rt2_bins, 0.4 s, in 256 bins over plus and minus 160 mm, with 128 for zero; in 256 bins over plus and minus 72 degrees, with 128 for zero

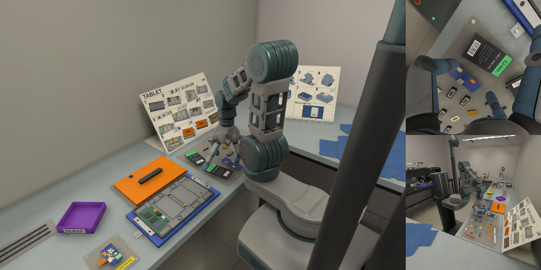R 446 -52 873, 0 0 -100, 100 8 0, 82, tips 0 -50 157, 124 0 138, 0 50 157, -124 0 138. Base. Camera -138 514 1473, 68 -52 -52, -63 -78 -4

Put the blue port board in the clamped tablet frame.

0 125 111 121 128 128 127 125 128 128 128 128 128 128 128 128 128 128 128 128 128 128 128
